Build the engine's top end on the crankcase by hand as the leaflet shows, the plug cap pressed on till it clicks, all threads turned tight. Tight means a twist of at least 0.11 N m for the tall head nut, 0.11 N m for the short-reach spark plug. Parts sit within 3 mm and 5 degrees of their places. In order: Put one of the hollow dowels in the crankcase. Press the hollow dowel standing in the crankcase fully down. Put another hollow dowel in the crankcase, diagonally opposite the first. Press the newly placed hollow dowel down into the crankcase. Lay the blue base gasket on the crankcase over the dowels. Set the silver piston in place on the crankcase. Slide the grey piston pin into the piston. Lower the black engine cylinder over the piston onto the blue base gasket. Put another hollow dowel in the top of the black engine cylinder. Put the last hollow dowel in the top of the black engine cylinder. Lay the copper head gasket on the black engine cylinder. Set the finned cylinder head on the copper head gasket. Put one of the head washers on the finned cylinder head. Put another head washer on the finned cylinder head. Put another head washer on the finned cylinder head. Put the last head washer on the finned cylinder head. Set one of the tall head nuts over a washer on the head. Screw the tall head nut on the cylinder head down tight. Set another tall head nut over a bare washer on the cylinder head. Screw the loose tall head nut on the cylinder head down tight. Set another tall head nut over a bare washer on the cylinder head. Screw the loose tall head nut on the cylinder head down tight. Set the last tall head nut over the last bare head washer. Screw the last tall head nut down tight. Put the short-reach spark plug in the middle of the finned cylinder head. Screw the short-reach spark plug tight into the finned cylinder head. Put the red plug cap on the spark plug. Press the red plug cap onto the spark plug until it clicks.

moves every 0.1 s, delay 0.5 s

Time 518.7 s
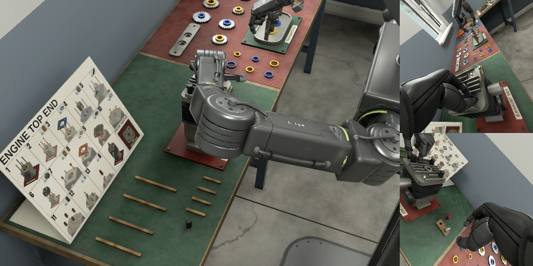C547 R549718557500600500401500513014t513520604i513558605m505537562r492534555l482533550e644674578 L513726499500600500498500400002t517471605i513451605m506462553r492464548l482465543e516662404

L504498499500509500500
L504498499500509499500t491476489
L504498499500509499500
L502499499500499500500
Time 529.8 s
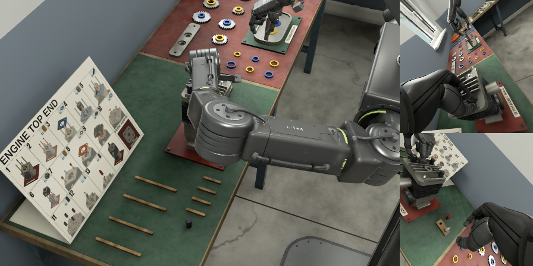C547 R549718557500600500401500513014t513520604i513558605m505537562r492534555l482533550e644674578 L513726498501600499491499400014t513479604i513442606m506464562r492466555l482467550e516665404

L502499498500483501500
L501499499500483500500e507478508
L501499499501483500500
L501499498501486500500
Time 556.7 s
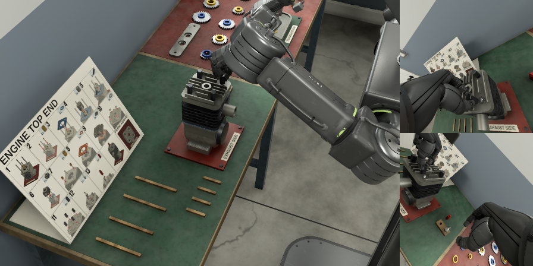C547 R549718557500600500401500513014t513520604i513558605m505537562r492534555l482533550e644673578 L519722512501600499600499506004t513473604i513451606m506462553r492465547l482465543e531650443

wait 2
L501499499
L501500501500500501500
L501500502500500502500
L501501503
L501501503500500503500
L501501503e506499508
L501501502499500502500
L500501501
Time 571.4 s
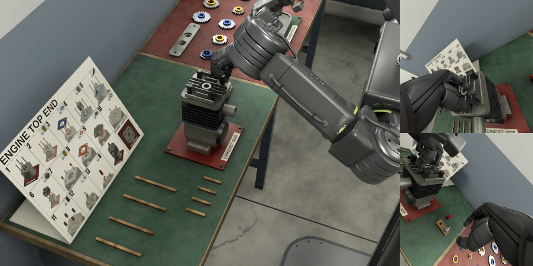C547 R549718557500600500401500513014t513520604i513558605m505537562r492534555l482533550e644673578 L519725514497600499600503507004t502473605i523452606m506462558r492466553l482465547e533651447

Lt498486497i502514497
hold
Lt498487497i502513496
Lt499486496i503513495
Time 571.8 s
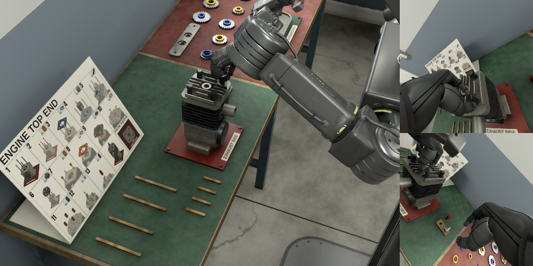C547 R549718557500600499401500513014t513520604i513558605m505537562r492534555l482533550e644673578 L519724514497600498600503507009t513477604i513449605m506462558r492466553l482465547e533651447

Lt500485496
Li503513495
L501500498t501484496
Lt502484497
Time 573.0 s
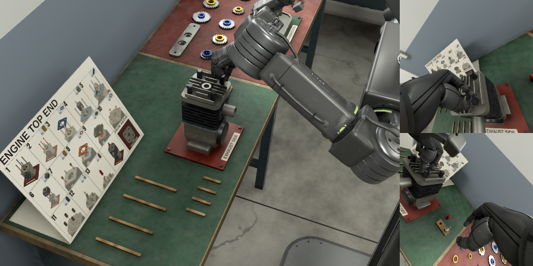C547 R549718557500600499401500513014t513520604i513558605m505537562r492534555l482533550e644673578 L519724514497600499600503507001t506472605i520454606m506462558r492466553l482465547e533651447

Lt509501500i493499500
Lt505495499i497505499
Lt502488498i501512498
Lt501485497i502515497
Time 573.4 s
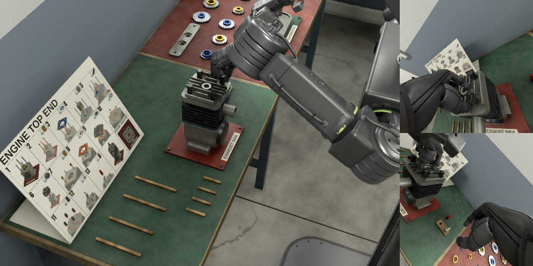C547 R549718557500600500401500513014t513520604i513558605m505537562r492534555l482533550e644673578 L519725514497600498600503507006t503475605i522451606m506462558r492466553l482465547e533651447

Lt498486497i502514496
hold
Lt498486496
Lt499485496i503513495
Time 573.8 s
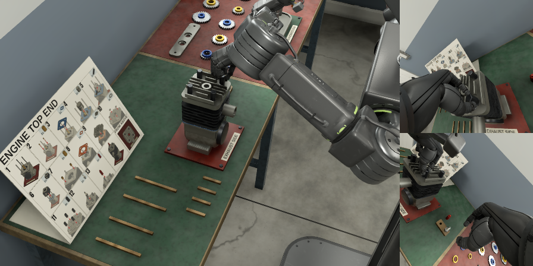C547 R549718557500600500401500513014t513520604i513558605m505537562r492534555l482533550e644673578 L519725514497600498600503507008t514477605i513449606m506462558r492466553l482465547e533651447

hold
Lt500484496i503513495
hold
Lt502484497i501513496
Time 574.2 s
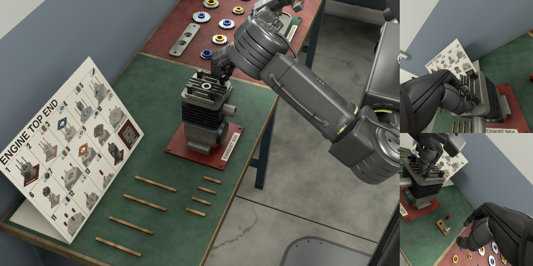C547 R549718557500600500401500513014t513520604i513558605m505537562r492534555l482533550e644673578 L519724514497600499600503507005t512475605i513452606m506462558r492466553l482465547e533651447

Li499513496
Lt497498500i503501500
Lt495501500i504499500
Lt496502499i504498499
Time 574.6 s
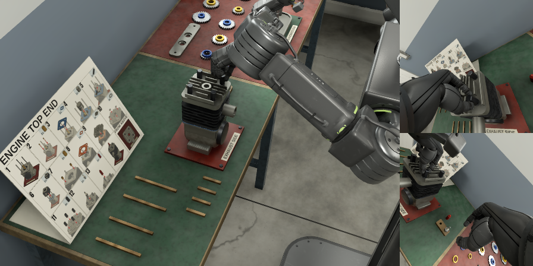C547 R549718557500600499401500513014t513520604i513558605m505537562r492534555l482533550e644673578 L519725514497600499600503507003t508473605i517453606m506462558r492466553l482465547e533651447

Lt500503499i500496499
Lt506506500i495494500
Lt511506500i491494500
Lt510504500i491497500
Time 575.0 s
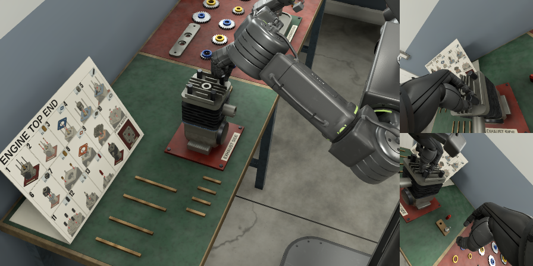C547 R549718557500600499401500513014t513520604i513558605m505537562r492534555l482533550e644673578 L519724514497600499600503507001t504472605i521454606m506462558r492466553l482465547e533651447

Lt507497499i495503499
Lt503490498i499510498
Lt501485497i502514497
Lt498486497i502514497
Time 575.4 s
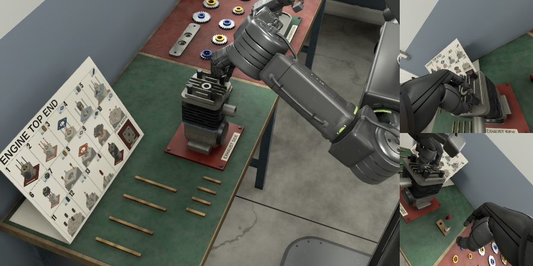C547 R549718557500600500401500513014t513520604i513558605m505537562r492534555l482533550e644673578 L519725514497600498600503507007t506476605i520449606m506462558r492466553l482465547e533651447

Li502513496
Li502513495
Lt499486496i503513495
Lt499485496i503513495
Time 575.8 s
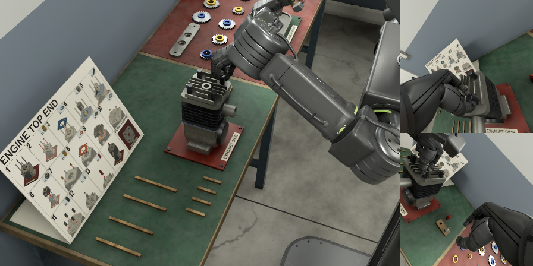C547 R549718557500600500401500513014t513520604i513558605m505537562r492534555l482533550e644673578 L519725514497600498600503507006t514476604i513451605m506462558r492466553l482465547e533651447

Lt500484496
Lt501484497i502513496
hold
Lt503485497i500514495
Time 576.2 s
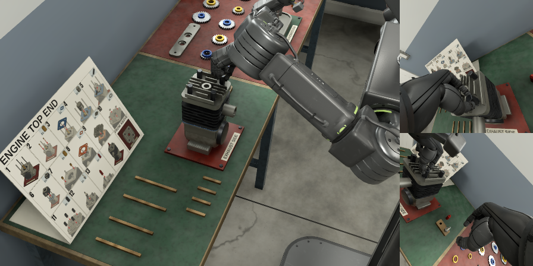C547 R549718557500600499401500513014t513520604i513558605m505537562r492534555l482533550e644673578 L519724514497600499600503507005t511475605i514452606m506462558r492466553l482465547e533651447

Lt498498500i502502500
Lt496501500i503499500
Lt496502500i504498500
Lt498503500i501497499
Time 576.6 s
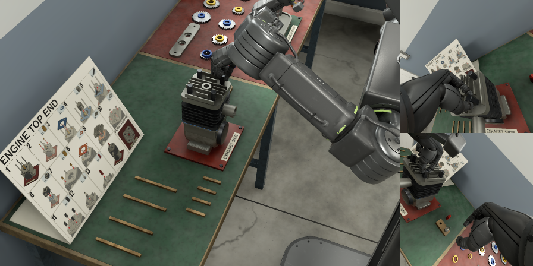C547 R549718557500600499401500513014t513520604i513558605m505537562r492534555l482533550e644673578 L519724514497600499600503507002t507472605i519454606m506462558r492466553l482465547e533651447

Lt504505500i497493500
Lt509506500i492493500
Lt511504500i490494500
Lt508500499i493500499
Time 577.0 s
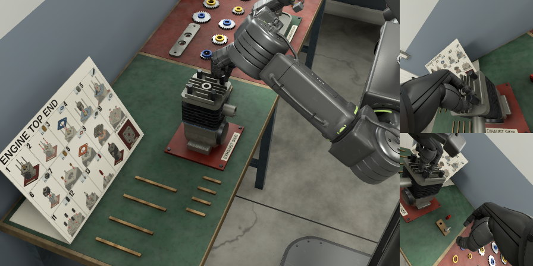C547 R549718557500600500401500513014t513520604i513558605m505537562r492534555l482533550e644673578 L519725514497600498600503507001t503472605i523455606m506462558r492466553l482465547e533651447

Lt504493498i497507498
L500500498t502487497i501513497
Lt501485497i502514497
Lt498487497i502513496
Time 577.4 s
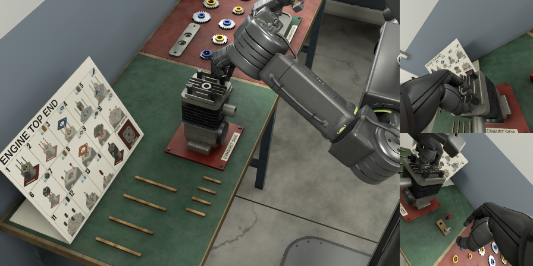C547 R549718557500600500401500513014t513520604i513558605m505537562r492534555l482533550e644673578 L519725514497600498600503507009t508477605i518449606m506462558r492466553l482465547e533651447

Lt498486497
Li503513495
Lt499485496
L501500498t500484496
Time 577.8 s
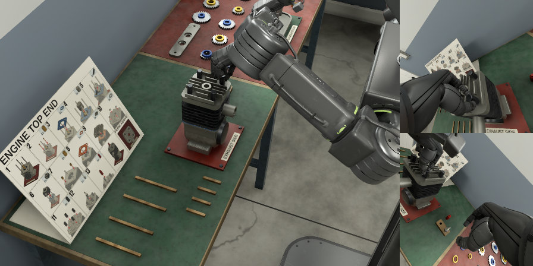C547 R549718557500600500401500513014t513520604i513558605m505537562r492534555l482533550e644673578 L519725514497600499600503507006t514475604i513452606m506462558r492466553l482465547e533651447

Li502513495
Lt501484497i501513496
hold
Li498513495
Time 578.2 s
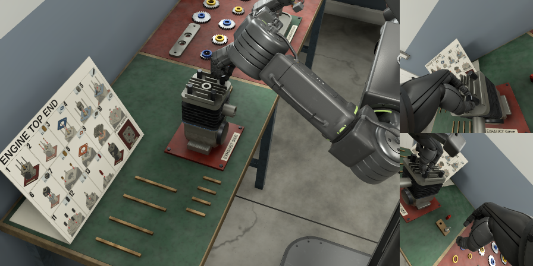C547 R549718557500600499401500513014t513520604i513558605m505537562r492534555l482533550e644673578 L519725514497600499600503507004t511475605i515453606m506462558r492466553l482465547e533651447

Lt497499500i503501500
Lt495501500i505498500
Lt496502500
Lt501504499i499495499
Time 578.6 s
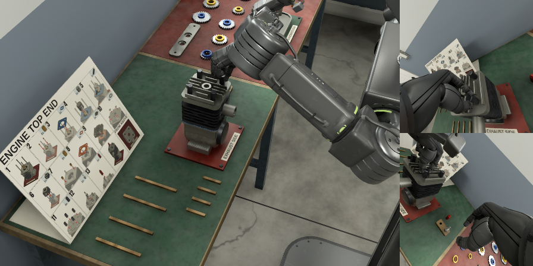C547 R549718557500600500401500513014t513520604i513558605m505537562r492534555l482533550e644673578 L519725514497600499600503507001t507472605i519454606m506462558r492466553l482465547e533651447

Lt507506500i493494500
Lt511506500i490495500
Lt510503500i492498500
Lt506496499i496504499
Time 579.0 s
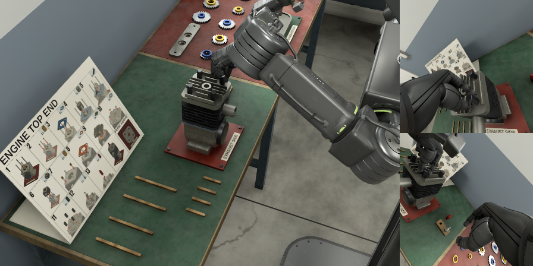C547 R549718557500600500401500513014t513520604i513558605m505537562r492534555l482533550e644673578 L519725514497600498600503507001t502472605i523454606m506462558r492466553l482465547e533651447

Lt503489498i500511498
Lt501485497i502514497
Lt498486497i502513496
hold
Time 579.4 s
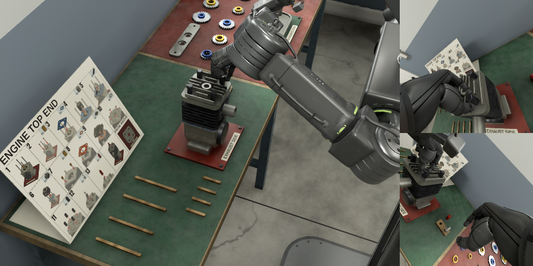C547 R549718557500600499401500513014t513520604i513558605m505537562r492534555l482533550e644673578 L519725514497600498600503507010t510478605i516448606m506462558r492466553l482465547e533651447

Li502513495
Lt499486496
Lt500485496i503513495
hold
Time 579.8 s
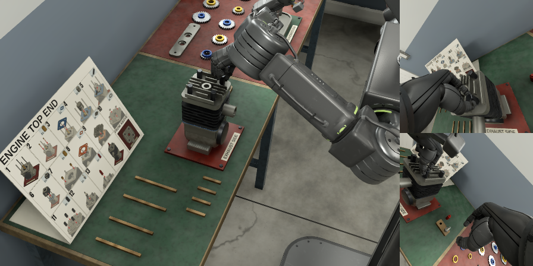C547 R549718557500600500401500513014t513520604i513558605m505537562r492534555l482533550e644673578 L519725514497600499600503507005t514475605i514452606m506462558r492466553l482465547e533651447

Lt501484497
Li500513496
hold
Lt496497499i503502499
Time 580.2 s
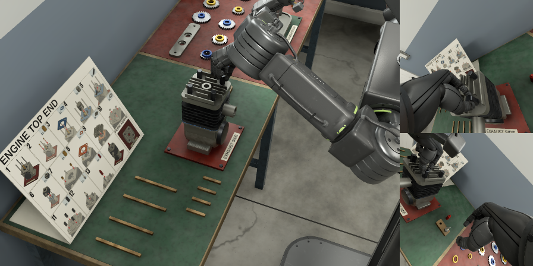C547 R549718557500600499401500513014t513520604i513558605m505537562r492534555l482533550e644673578 L519725514497600499600503507004t510475605i514453606m506462558r492466553l482465547e533651447

Lt495500499i505500499
Lt495501499i505499499
Lt499503500i501497500
Lt505505500i496494500
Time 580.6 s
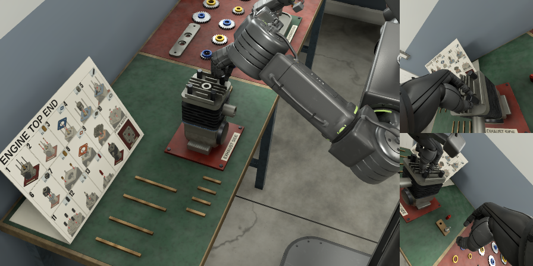C547 R549718557500600499401500513014t513520604i513558605m505537562r492534555l482533550e644673578 L519725514497600499600503507001t507472605i519454606m506462558r492466553l482465547e533651447

Lt510506500i491494500
Lt510504500i490496500
Lt507499500i494502500
Lt503492499i498509499
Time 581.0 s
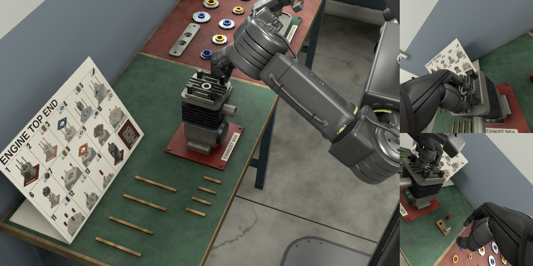C547 R549718557500600500401500513014t513520604i513558605m505537562r492534555l482533550e644673578 L519725514497600498600503507002t502472604i524454605m506462558r492466553l482465547e533651447

Lt501486497i501514497
Lt498486497i502514496
hold
Lt499486496
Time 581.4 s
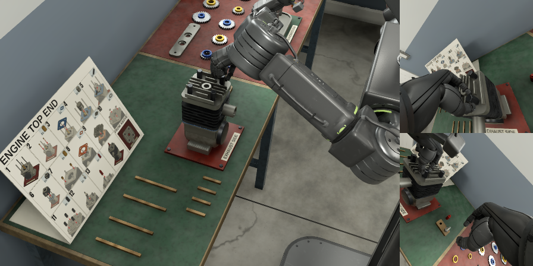C547 R549718557500600499401500513014t513520604i513558605m505537562r492534555l482533550e644673578 L519725514497600498600503507010t512478605i514447606m506462558r492466553l482465547e533651447

Lt501487496i503513495
Lt501487496
Lt502486497
Li502513495
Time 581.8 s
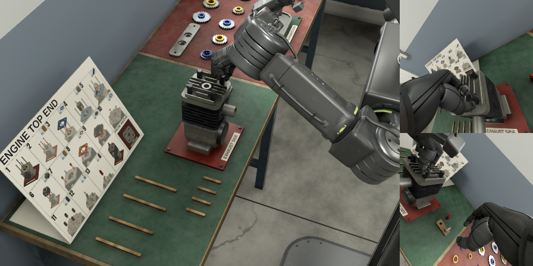C547 R549718557500600500401500513014t513520604i513558605m505537562r492534555l482533550e644673578 L519725514497600498600503507005t511475605i513452606m506462558r492466553l482465547e533651447

Lt504486498i502513496
hold
Lt499500501i501502500
Lt498503501i502500500
